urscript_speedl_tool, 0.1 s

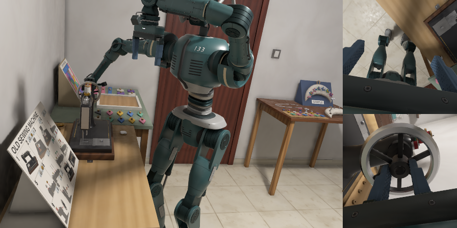R -396 442 1528, 22 -1 -98, 0 -100 1, 31. L -74 155 1056, 0 100 0, -74 0 67, 110. Base. Camera 641, 4 32 95, 99 -13 0

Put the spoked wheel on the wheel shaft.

speedl(in_tool([-0.003, 0.000, 0.024, 0.00, 0.00, 0.00]), a=5) # right
rq_move(210) # right
speedl(in_tool([0.000, 0.000, 0.000, 0.00, 0.00, 0.00]), a=5) # left
rq_move(0) # left
set_base([0.000, 0.000, 0.00])
